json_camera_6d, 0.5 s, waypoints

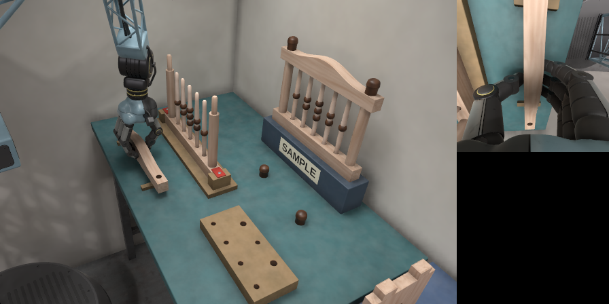R -284 -19 1184, -11 83 55, -86 21 -47, 25, tips 0 -27 175, 30 22 178, 0 22 178, -30 22 178. Base. Camera 758, 4 -81 -59
{"arm": {"position": [-0.284, -0.019, 1.184], "rotation": [0.506, 0.524, -0.685, -0.856, 0.207, -0.474], "gripper": 0.025, "thumb": [0.000, -0.027, 0.175], "index": [0.030, 0.022, 0.178], "middle": [0.000, 0.022, 0.178], "ring": [-0.030, 0.022, 0.178]}, "base": [0.000, 0.000, 0.000]}

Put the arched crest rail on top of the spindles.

{"arm": {"position": [-0.257, -0.107, 1.129], "rotation": [0.505, 0.525, -0.685, -0.856, 0.208, -0.472], "gripper": 0.010, "thumb": [0.000, 0.009, 0.158], "index": [0.030, 0.002, 0.170], "middle": [0.000, 0.003, 0.171], "ring": [-0.030, 0.003, 0.171]}, "base": [0.000, 0.000, 0.000]}
